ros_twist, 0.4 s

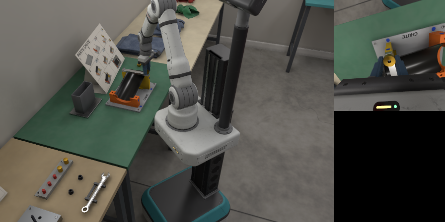R 1 -465 142, 0 0 -100, 85 52 0, 29. Base. Camera 688 864 1134, -40 -64 -66, -85 53 0

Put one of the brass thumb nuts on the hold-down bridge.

twist: {linear: {x: 0.000, y: 0.000, z: 0.000}, angular: {x: 0.00, y: 0.00, z: -0.08}}
gripper: {position: 0.039}
cmd_vel: {linear: {x: 0.000, y: 0.000}, angular: {z: 0.000}}
